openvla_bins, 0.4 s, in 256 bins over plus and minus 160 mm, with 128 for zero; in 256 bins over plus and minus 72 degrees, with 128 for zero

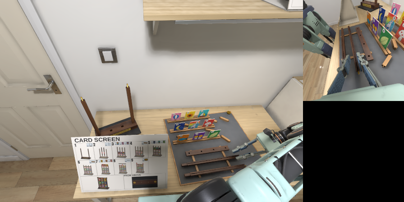R 460 279 776, -78 51 37, -14 -72 68, 25. Base. Camera 830, 0 -69 -72

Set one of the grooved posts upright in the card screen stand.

123 145 148 128 128 128 46 128 128 128
